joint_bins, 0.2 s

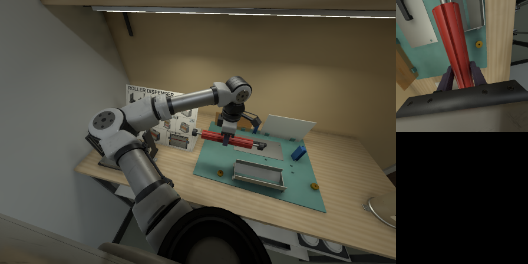R joints -62 99 76 123 75 97 29, 631 -7 183, 0 0 -100, -100 4 0, 38. Torso joints 672. Base. Head 14 46. Camera 249 19 604, 67 17 -72, 24 -97 0

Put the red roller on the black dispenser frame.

100 131 122 128 123 132 153 0 128 128 128 128 128 128
